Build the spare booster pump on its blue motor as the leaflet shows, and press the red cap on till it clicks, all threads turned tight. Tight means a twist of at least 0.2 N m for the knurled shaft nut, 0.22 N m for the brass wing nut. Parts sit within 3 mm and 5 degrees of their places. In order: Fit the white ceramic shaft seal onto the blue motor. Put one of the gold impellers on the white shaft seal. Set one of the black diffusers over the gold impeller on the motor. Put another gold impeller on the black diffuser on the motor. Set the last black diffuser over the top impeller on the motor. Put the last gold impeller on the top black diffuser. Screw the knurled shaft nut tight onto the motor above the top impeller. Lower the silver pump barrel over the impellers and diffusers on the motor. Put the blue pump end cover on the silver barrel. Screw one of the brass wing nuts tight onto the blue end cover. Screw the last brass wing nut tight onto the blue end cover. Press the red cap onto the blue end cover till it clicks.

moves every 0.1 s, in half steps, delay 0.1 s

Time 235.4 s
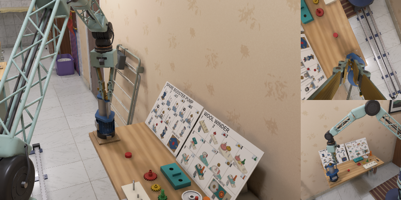C524 R442659621501600500407501538017e425516519

R498500499500582500500
R498500499500582500500
R498500499499582502500
R496500498499582502500
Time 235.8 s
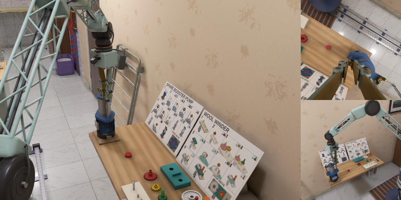C524 R442659621500600500440500580017e425516519

R496500498500582500500
R496500498500582500500
R496500498500582500500
R498500499501582503500
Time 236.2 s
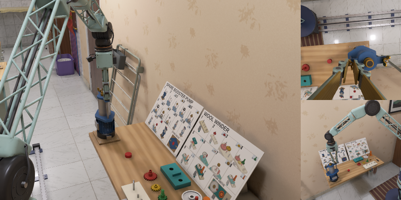C524 R442659620501600500505500600017e425516519

R496500500502582501500
R497500501500582500500
R496500500500582500500
R497500501502582501500
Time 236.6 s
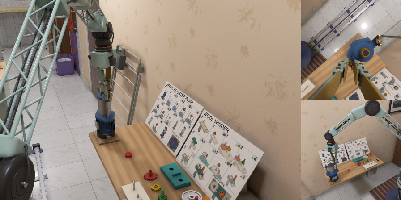C524 R442659620501600499556500583017e425517519

R497500501502582501500
R497500501502582501500
R497500501500582500500
R497500501502582501500
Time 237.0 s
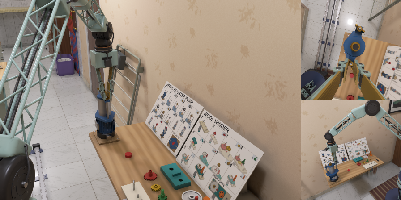C524 R442659620501600500594499535017e425516519

R497500501500572500528
R497500501502540501500
R497500501502512501500
hold
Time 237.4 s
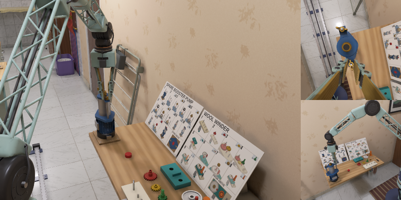C524 R442659620500600500600500501034e425516519

hold
hold
R500500500500490500500
R500500500500458500500
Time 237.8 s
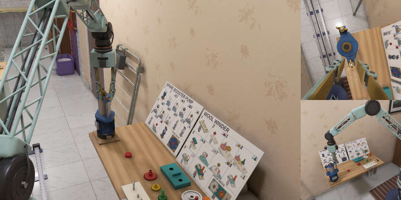C524 R442659620500600500600500504045e425516519

R500500500500430500500
R500500500500418500500
R500500500498418499500
R500500500498418499500
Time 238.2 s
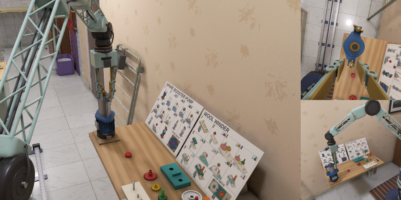C524 R442659620500600500582500557045e425516519

R500500500499418502500
R500500500499418502500
R502500501500418500500
R500500500500418500500
